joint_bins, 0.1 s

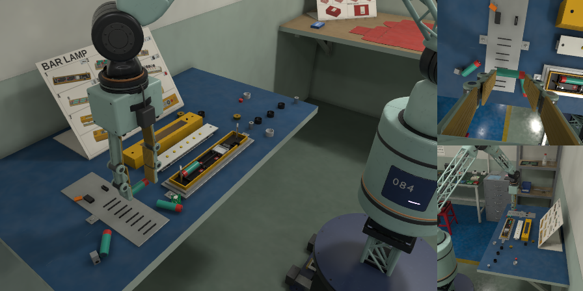R joints 37 41 95 0 42 53, 687 -501 885, 2 -1 -100, -100 1 -2, 64. Torso joints 47. Base. Camera 1061 3 1408, -66 -49 -58, -60 80 0

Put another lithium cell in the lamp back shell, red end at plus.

128 121 141 128 122 128 81 128 128 128 128
